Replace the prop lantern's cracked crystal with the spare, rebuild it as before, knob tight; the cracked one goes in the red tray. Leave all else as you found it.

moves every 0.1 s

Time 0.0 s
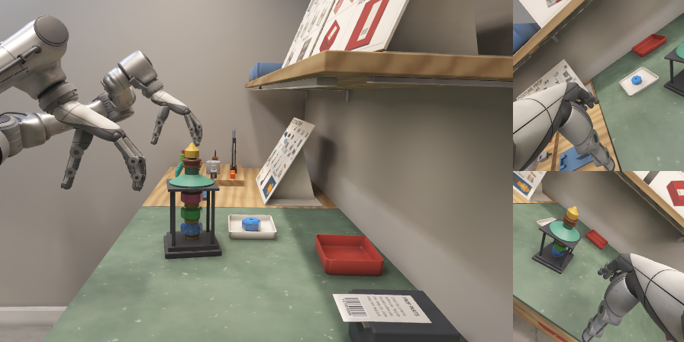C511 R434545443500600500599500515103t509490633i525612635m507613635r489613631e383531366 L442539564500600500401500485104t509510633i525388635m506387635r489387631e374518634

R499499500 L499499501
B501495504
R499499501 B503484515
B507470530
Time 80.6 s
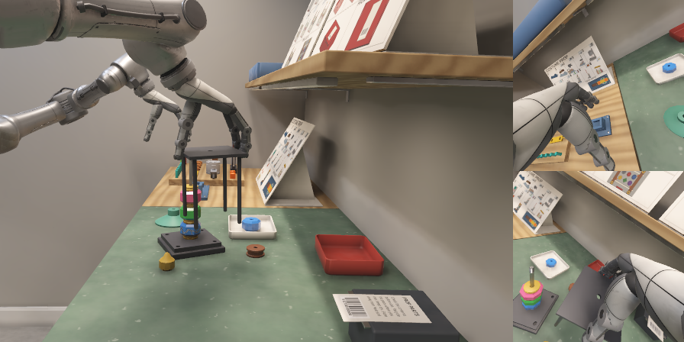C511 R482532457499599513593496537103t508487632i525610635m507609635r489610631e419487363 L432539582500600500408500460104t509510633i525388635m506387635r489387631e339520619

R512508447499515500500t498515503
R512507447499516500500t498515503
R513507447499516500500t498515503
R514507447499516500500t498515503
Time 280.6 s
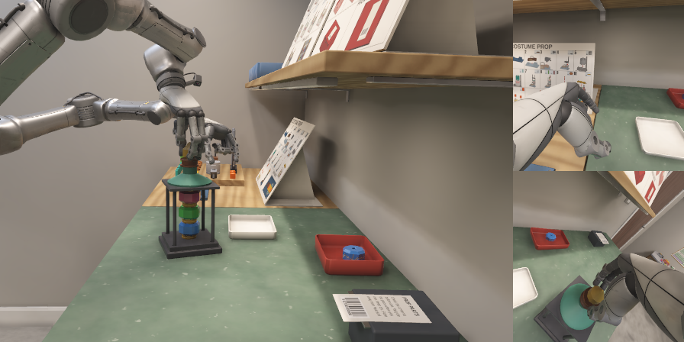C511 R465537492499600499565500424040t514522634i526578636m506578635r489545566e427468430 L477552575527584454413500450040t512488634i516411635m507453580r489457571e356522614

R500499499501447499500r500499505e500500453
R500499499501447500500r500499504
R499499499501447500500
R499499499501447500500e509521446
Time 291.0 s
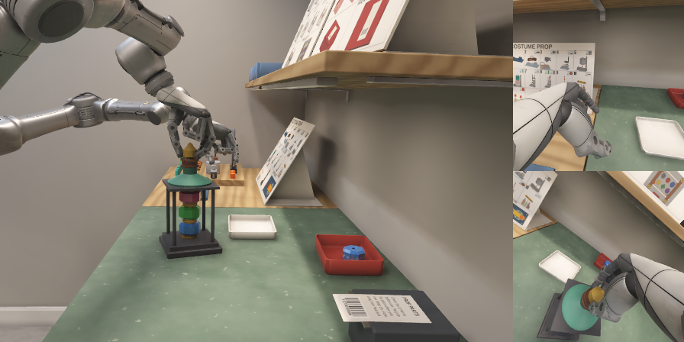C511 R465537493500600500600500502023t515529634i526568636m506569635r489544565e429472404 L477553575527584454413500450040t512488634i516411635m507453580r489457571e356522613

R499499499499526499500t502524492r500501497
R499499499499515500500t502525492r500501497
Rt502525492r500501497
Rt502525492
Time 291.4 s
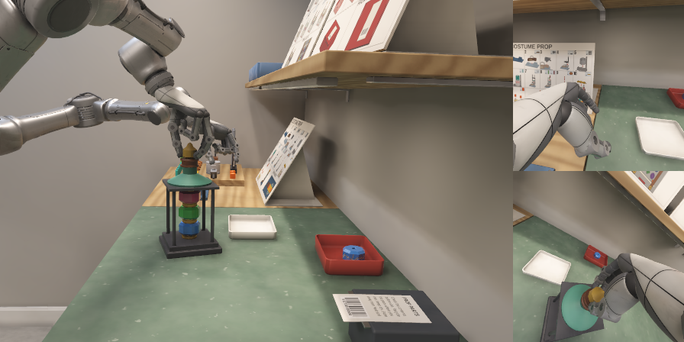C511 R465537493500600499599500484023t515529634i526568636m506569635r489545561e428469412 L477553575527584454413500450040t512488634i516411635m507453580r489457571e356522613

Rt502525492r500501499
Rt502525492
Rt502525492
Rt502525492
R499500498t502525492
Rt501525492
Rt501525492
Rt501525492
Rt501525492
R499499498500506500500t501525492
R499499498500516500500t501525492
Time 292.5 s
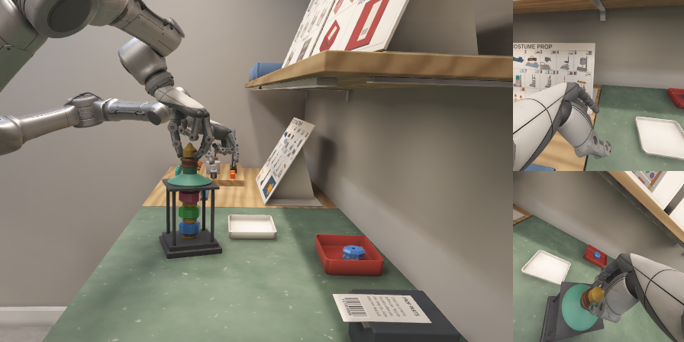C511 R465537493500600499598500481023t515529634i526568636m506569635r489546561e428469412 L477553575527584454414500450040t512488634i516411635m507453580r489457571e356522614

R499500499500529500500t501525492e498494532
R499500499500542500500t501525492
R499499499500543500500t501525492
R499500499499535500500t501525492
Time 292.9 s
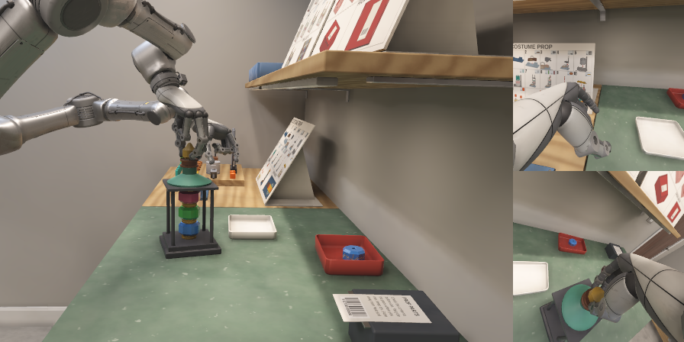C511 R465537492499600500575500434023t515529634i526568635m506569635r489546561e427468426 L477553575527584454414500450040t512488634i516411635m507453580r489457571e356522613

R499500499499522500500t501525492
R499500499500510500500t501525492
Rt501525492
R499499498500501500500t501525492
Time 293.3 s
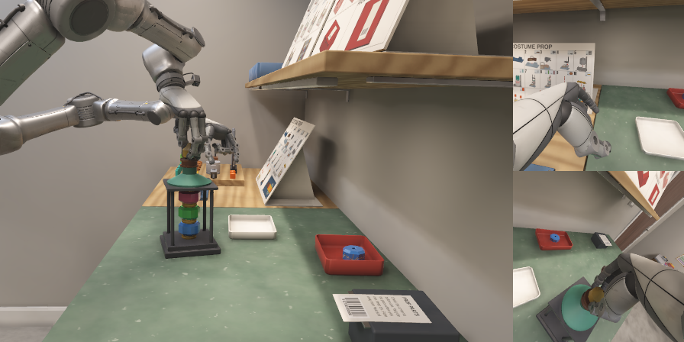C511 R465537492500600499561500421023t515529634i526568635m506569635r489546561e427468431 L477553575527584454413500450040t512488634i516411635m507453580r489457571e356522614

Rt501525492
R499500499500504500500t500525492
R499500499500511500500t500525492e500502512
R500500499500516500500t500525492
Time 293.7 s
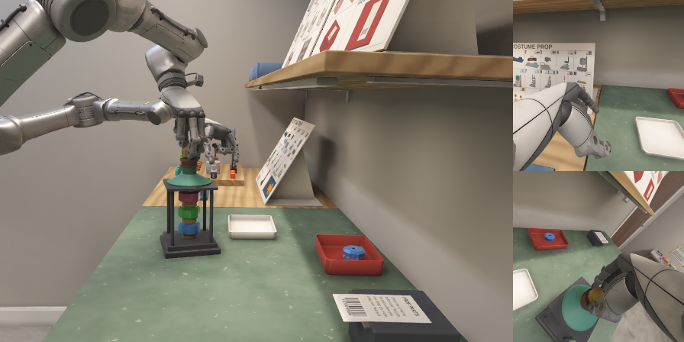C511 R465537492499600499553500415023t515529634i526568635m506569635r489546561e427468433 L477553575527584454414500450040t512488634i516411635m507453580r489457571e356522614

R499499499500517500500t500525492
R499500498500513500500t500525492
Rt500525492
R499500498500502500500t502525492m500489496
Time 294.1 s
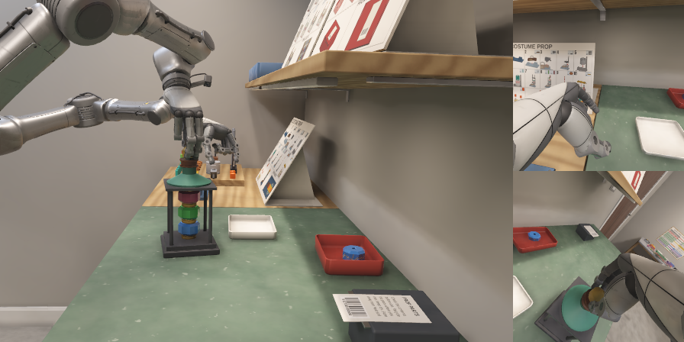C511 R465537492500600499540499408020t515531634i525566635m506568635r489546561e427469436 L477553575527584454413500450040t512488634i516411635m507453580r489457571e356522614

Rt502525492i498487496
Rt502525492
Rt502526492
R500500498500504500500t503526491
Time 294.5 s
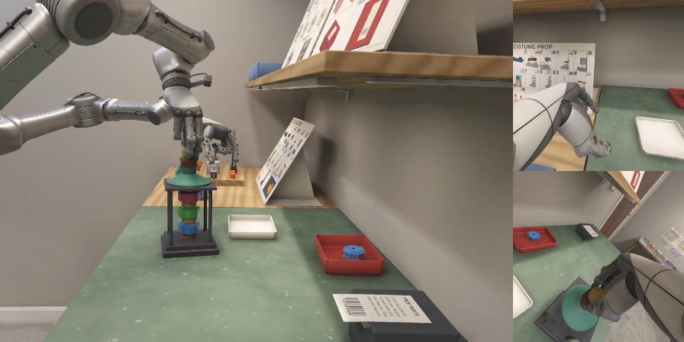C511 R465537492500600499539499408022t515530634i526567635m506568635r489546561e427470437 L477553575527584454413500450040t512488634i516411635m507453580r489457571e356522614

R500500498500512500500t503526491
R500500498500517500500t503526491
R500500498501519500500t503527491
R500500498501515500500t503527491
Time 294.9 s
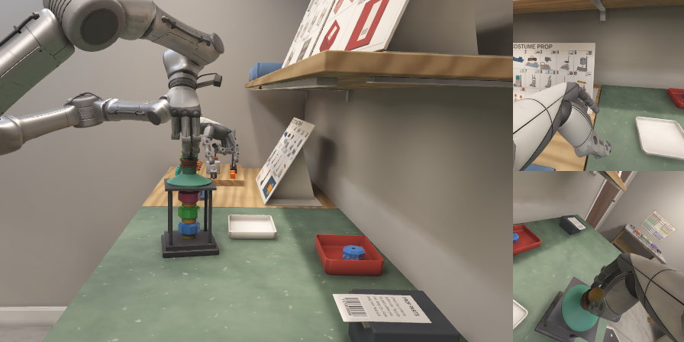C511 R465537492499600500517500401022t515529634i526567635m507569635r489546561e429472440 L477553575527584454414500450040t512488634i516411635m507453580r489457571e356522614

Rt503527491
R499500498500502500500t503527491
Rt503527491
Rt504527491
R499500499500505500500t504527491
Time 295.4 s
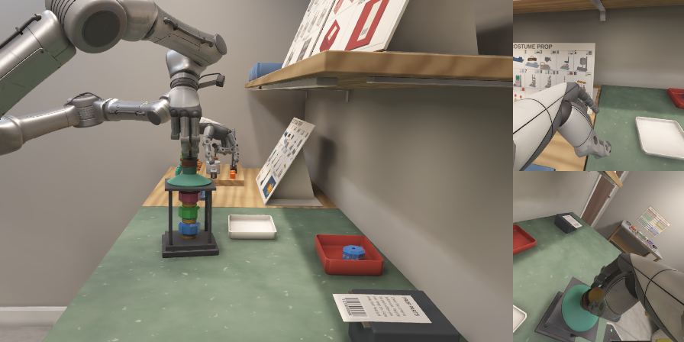C511 R465537492500600499514499401022t515529634i527567635m507569635r489546561e429472440 L477553575527584454413500450040t512488634i516411635m507453580r489457571e356522614

R499500498500513500500t504527491
R499500498500518500500t504527491
R499500498500519500500t504527491e504507509
R499500499501515500500
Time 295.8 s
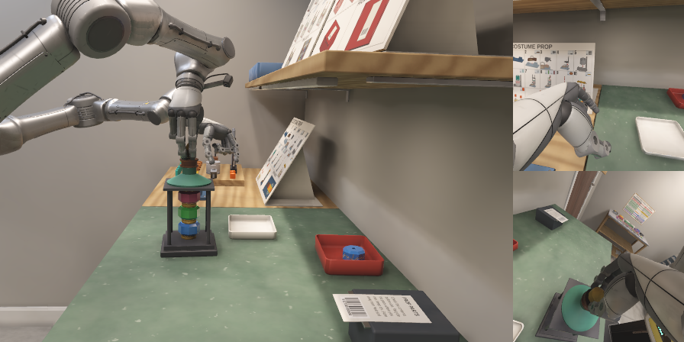C511 R465537492499600499495499400022t515529634i527567636m507569635r489546561e430474443 L477553575527584454414500450040t512488634i516411635m507453580r489457571e356522614

hold
R500501498500503500500t504525492i497488496m499487495
R500500498500501500500
hold
